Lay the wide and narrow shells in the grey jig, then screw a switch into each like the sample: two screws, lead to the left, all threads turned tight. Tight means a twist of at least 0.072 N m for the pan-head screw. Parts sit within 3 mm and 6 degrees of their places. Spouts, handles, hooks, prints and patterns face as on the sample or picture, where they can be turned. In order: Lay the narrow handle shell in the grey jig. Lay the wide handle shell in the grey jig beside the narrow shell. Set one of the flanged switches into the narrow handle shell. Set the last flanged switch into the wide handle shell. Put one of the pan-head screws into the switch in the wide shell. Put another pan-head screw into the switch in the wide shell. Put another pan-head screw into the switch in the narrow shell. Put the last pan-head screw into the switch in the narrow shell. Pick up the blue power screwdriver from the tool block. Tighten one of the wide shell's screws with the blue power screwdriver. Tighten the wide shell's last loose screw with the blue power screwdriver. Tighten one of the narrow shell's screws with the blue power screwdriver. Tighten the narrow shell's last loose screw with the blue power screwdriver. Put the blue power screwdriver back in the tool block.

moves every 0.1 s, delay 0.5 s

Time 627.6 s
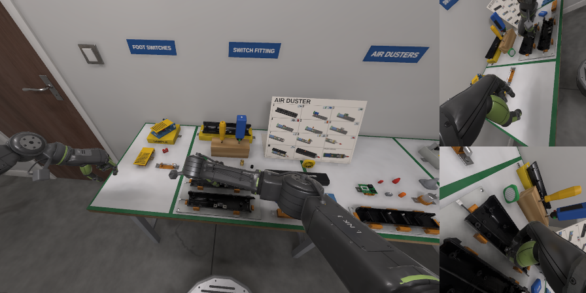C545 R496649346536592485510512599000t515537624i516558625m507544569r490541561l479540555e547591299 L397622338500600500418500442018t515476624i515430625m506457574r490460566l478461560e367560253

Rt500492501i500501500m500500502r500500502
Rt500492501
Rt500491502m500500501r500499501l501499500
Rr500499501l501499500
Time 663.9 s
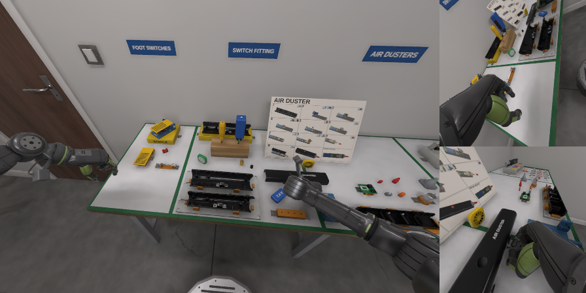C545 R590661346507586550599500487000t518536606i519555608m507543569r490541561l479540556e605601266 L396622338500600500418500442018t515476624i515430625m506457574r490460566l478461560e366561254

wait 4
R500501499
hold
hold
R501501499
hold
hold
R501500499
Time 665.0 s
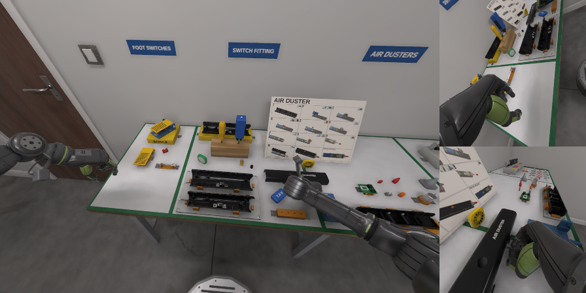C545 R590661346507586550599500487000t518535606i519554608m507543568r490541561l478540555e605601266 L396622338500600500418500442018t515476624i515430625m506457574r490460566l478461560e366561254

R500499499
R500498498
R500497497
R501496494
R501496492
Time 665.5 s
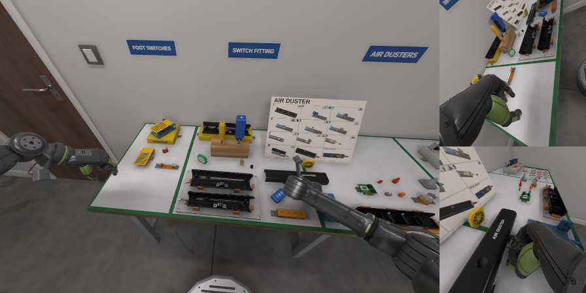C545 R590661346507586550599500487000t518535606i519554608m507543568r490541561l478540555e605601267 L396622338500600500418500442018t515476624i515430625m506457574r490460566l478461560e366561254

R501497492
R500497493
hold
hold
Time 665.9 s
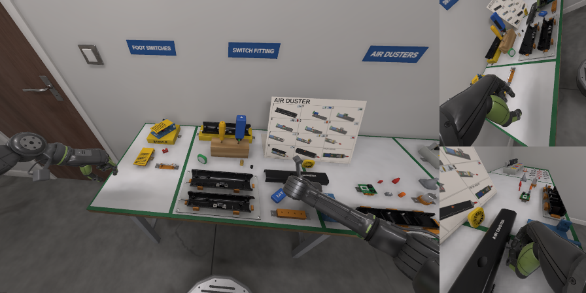C545 R590660345507587550599500487000t518535606i519554608m507543568r490541561l478540555e606600266 L396622338500600500418500442018t515476624i515430625m506457574r490460566l478461560e366561254

hold
R499500497
R498500496
R498499495
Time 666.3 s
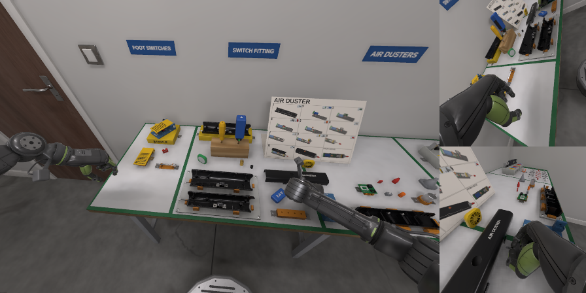C545 R590659343507586550599500487000t518535606i519554608m507543568r490541561l478540555e607600264 L396622338500600500418500442018t515476624i515430625m506457574r490460566l478461560e366561254

R498499496
R498500496
R497500496
R497500496
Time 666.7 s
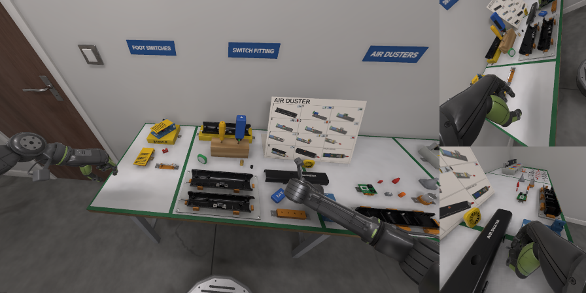C545 R589659342507587550599500487000t518535606i519554608m507543568r490541561l478540555e607600264 L396622338500600500418500442018t515476624i515430625m506457574r490460566l478461560e366561254

R498500496
R498500495
R498499495
R499499497
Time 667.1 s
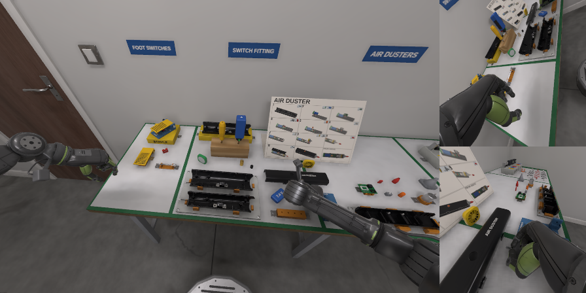C545 R588659340507586550599500487000t518535606i519554608m507543568r490541561l478540555e607601264 L396622338500600500418500442018t515476624i515430625m506457574r490460566l478461560e366561254

hold
hold
R500500499499496500500
R500499498499492500500
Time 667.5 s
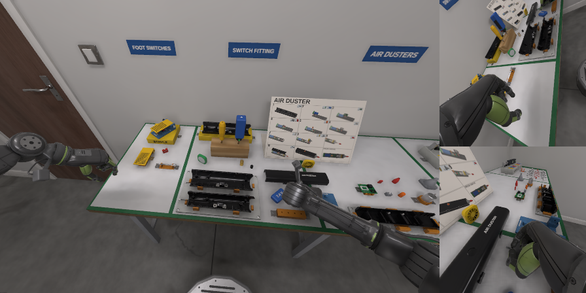C545 R587659339507586550599500487000t518535606i519554608m507543568r490541561l478540555e607601263 L396622338500600500418500442018t515476624i515430625m506457574r490460566l478461560e366561254

R501499498499490501500
R501499498498488501500
R500498498498487500500e512489495
R500498498499487500500
R500499499498486500500
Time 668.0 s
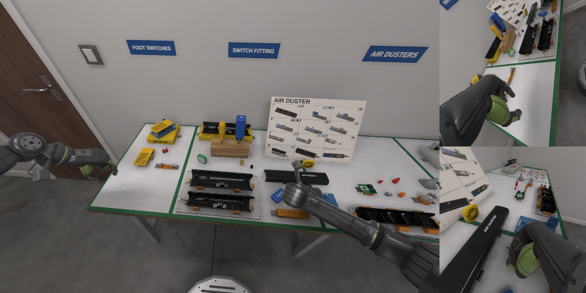C545 R586659338506587549599500490000t518535606i519554608m507543568r490541561l478540555e607601263 L396622338500600500418500442018t515476624i515430625m506457574r490460566l478461560e366561254

R500499498498485499500
R500498498498485499500
R500498498498484499500
R500498499498484500500
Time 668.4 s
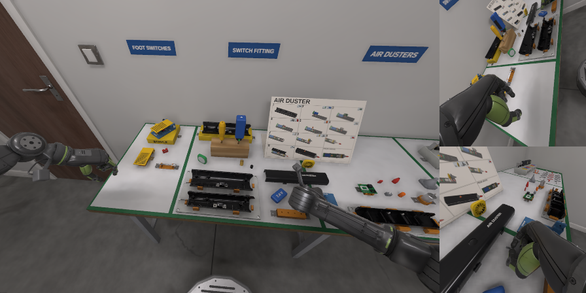C545 R586659338497588547600500507000t518535606i519554608m507543568r490541561l478540555e612597260 L396622338500600500418500442018t515476624i515430625m506457574r490460566l478461560e366561254

R499498498498484500500
R499499498499484499500
R500499499499483498500
R500498499498484499500e508486496
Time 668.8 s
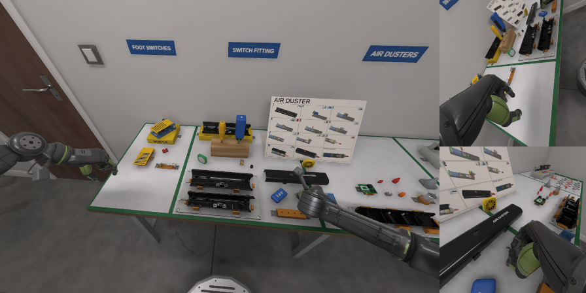C545 R585659337488590543596500528000t518535606i519554608m507543568r490541561l478540555e616593256 L396622338500600500418500442018t515476624i515430625m506457574r490460566l478461560e366561254

R499498499498484499500
R499499498499485499500
R499499498499485498500
R499498498499486498500
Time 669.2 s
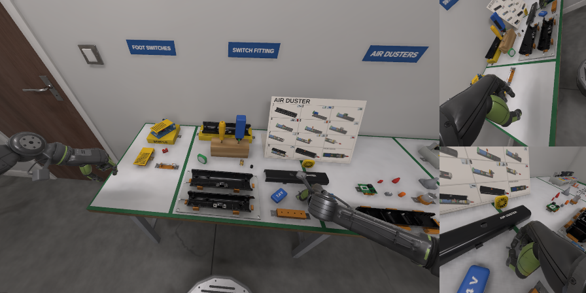C545 R584659337479591536586500551000t518535606i519554608m507543568r490541561l478540555e620588253 L396622338500600500418500442018t515476624i515430625m506457574r490460566l478461560e366561254

R500498499499487499500
R499499499499487499500
R499499499499488499500
R500499499499489499500
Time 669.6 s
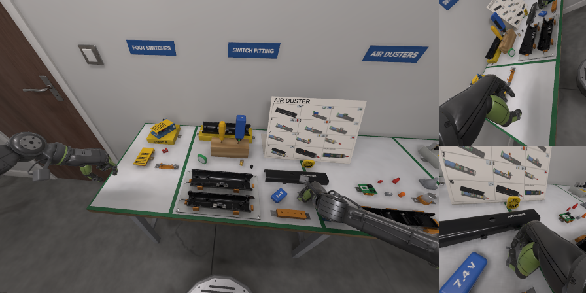C545 R583659336473592528573500568000t518535606i519554608m507543568r490541561l478540555e623583251 L396622338500600500418500442018t515476624i515430625m506457574r490460566l478461560e366561254

R500498499500491499500
R499499498500495499500
hold
hold
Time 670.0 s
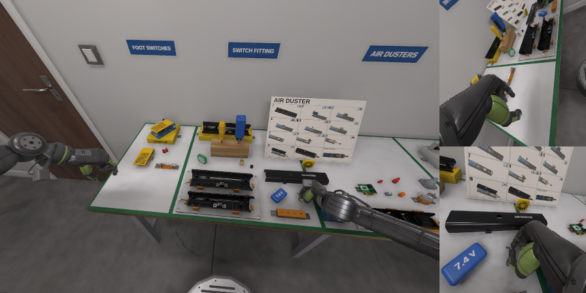C545 R583658336470593521557500582000t518535606i519554608m507543568r490541561l478540555e625580250 L396622338500600500418500442018t515476624i515430625m506457574r490460566l478461560e366561254

hold
R500494499 L509501506500504500500
R500489499 L518503513500507500500
R501483500 L522504516500509500500
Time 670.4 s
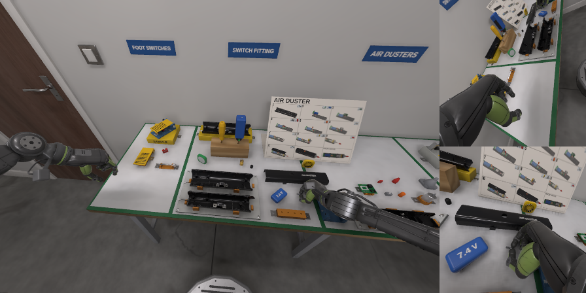C545 R582658335469594515544500590000t518535606i519554608m507543568r490541561l478540555e626578250 L396622338500600500418500442018t515476624i515430625m506457574r490460566l478461560e366561254

R500478500500499500500 L523504517500510500500
R497470498500499499500 L523504517500510500500
R492464497500498497500 L523504517500510500500
R477471496499496491500e499493512 L523504517501510501500
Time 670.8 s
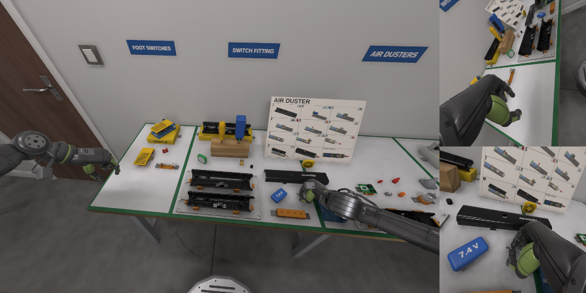C545 R582657335469594515544500590000t518535606i519554608m507543568r490541561l478540555e626578250 L399623340501600500416500445018t515476624i515430625m506457574r490460566l478461560e367563256

R462483494498493486500 L523504517501509501500
R454492494498492484500 L523505517500509500500
R452497494498492484500 L523505517500510500500
R453499493498492483500 L522504517500510500500
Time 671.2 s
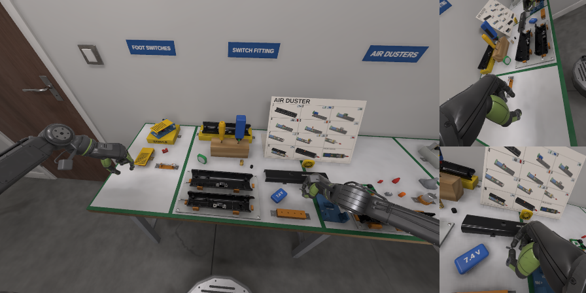C545 R581648335470594515543500590000t518535606i519554608m507543568r490541561l478540555e627574248 L407625347501600499410500456018t515476624i515430625m506457574r490460566l478461560e372573266

R454500492498492483500 L522504516500510500500
R453500492498491483500e462517544 L523504516501510500500
R454500493498491483500e457513544 L523504517501509500500
R455500493499492483500e452513540 L522504517500509501500
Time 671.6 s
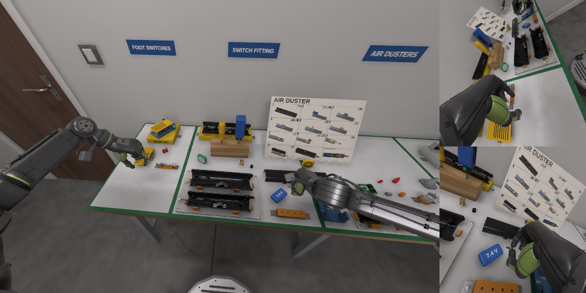C545 R565640333489599510532494594000t518535606i519554608m507543568r490541561l478540555e624575257 L418628356500600499404500472018t515476624i515430625m506457574r490460566l478461560e380580278

R454500492498492484500e447512536 L523504516500510501500
R454500492498492484500e443509533 L523503516501510500500
R455500492498492483500 L522503516501509500500
R454500492499492483500 L520503515500508501500
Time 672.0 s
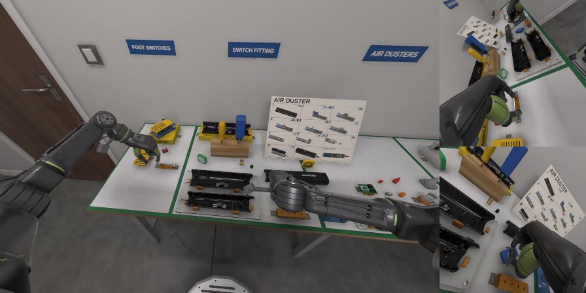C545 R548640330510599508519490598000t518535606i519554608m507543568r490541561l478540555e610584275 L427630362500600500401500485018t515476624i515430625m506457574r490460566l478461560e390583289

R454501492499492484500 L517502512500507501500
R454501491498491484500e438495515 L510500505
R454501491498491484500e436481516 L504499500
R458502492499492485500e439481509
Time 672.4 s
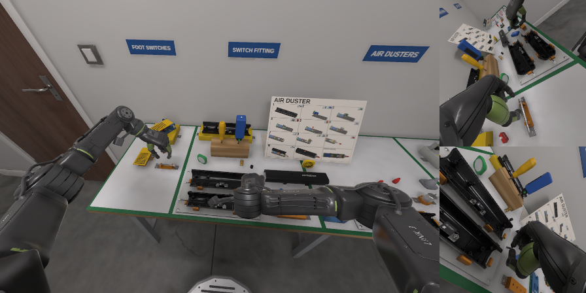C545 R527640327537593508502490599000t518535606i519554608m507543568r490541561l478540555e588589291 L438632371500600500400500501018t515476624i515430625m506457574r490460566l478461560e403582300

R464506493499493487500e449493499
R479513495499496493500e471508493
R494517497499499498500e492517491 L502499498500501500500
R502511499e500512494
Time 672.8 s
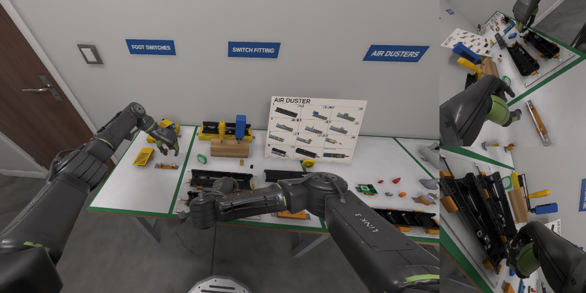C545 R507640324558581512487494599000t518535606i519554608m507543568r490541561l478540555e561590299 L444634375500600500400500510018t515476624i515430625m506457574r490460566l478461560e415579307

Re501504498
L501498498
hold
hold
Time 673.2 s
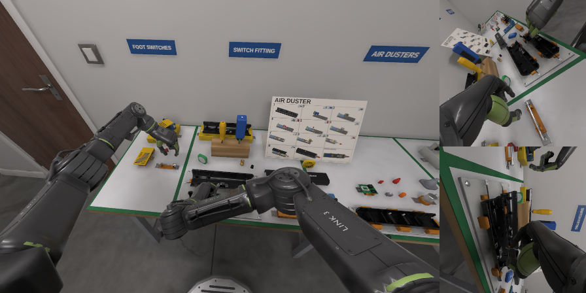C545 R495644322569570516479498598000t518535606i519554608m507543568r490541561l478540555e541587300 L444634375500600500400500509018t515476624i515430625m506457574r490460566l478461560e416579308

hold
L502498498
L503498498
hold
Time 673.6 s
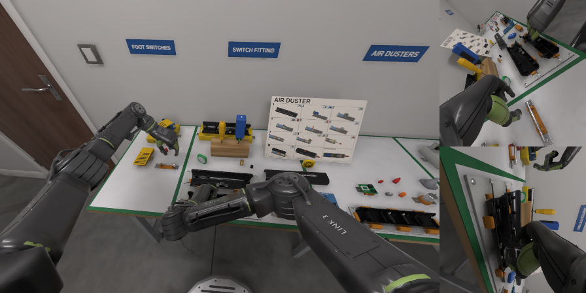C545 R495646322569571516479498598000t518535606i519554608m507543568r490541561l478540555e540590299 L444633375500600500401500510018t515476624i515430625m506457574r490460566l478461560e416579308

hold
hold
R501501500
R502504501e502507496 L501498498
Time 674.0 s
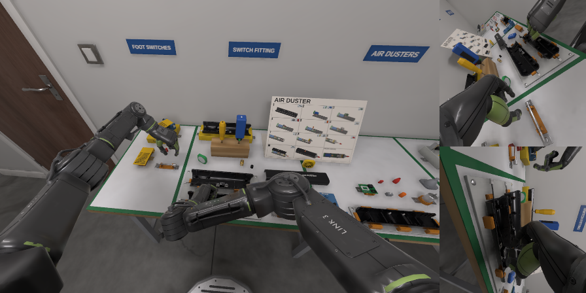C545 R495646322569571516479498598000t518535606i519554608m507543568r490541561l478540555e541590299 L444633375500600500401500510018t515476624i515430625m506457574r490460566l478461560e416579308

R502505500e502510495
R502504500e501508496
R501502499e500505497
hold
hold
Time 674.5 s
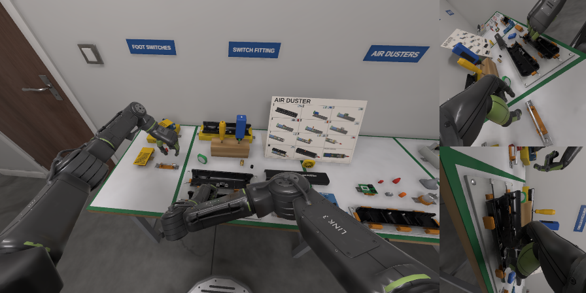C545 R495646323569571516479498598000t518535606i519554608m507543568r490541561l478540555e541590299 L444633375500600500401500510018t515476624i515430625m506457574r490460566l478461560e416579308

hold
R501500499
R501502499e501506497
R501502499e501509495
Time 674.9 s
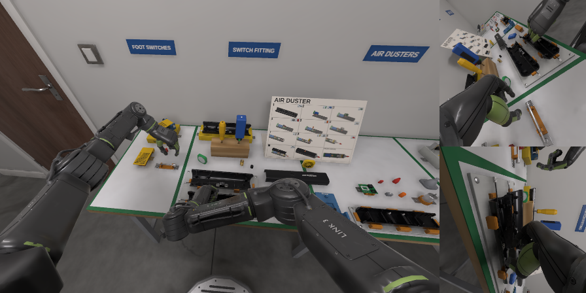C545 R496648323569571516479498598000t518535606i519554608m507543568r490541561l478540555e542593297 L444633375500600500401500510018t515476624i515430625m506457574r490460566l478461560e416579308

R501502499e501508495
R501502500e501506496
Re501506496
R501500499
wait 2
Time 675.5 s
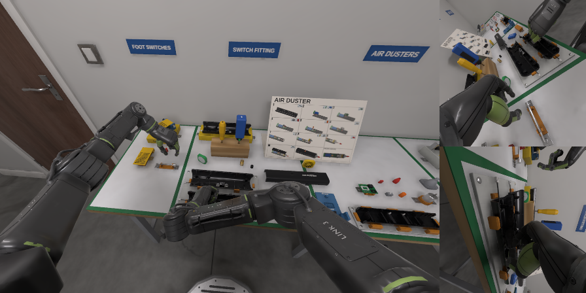C545 R496649323569571516479498598000t518535606i519554608m507543568r490541561l478540555e542596295 L444633375500600500401500510018t515476624i515430625m506457574r490460566l478461560e416579308

R501499499
hold
hold
R501500500e500505497
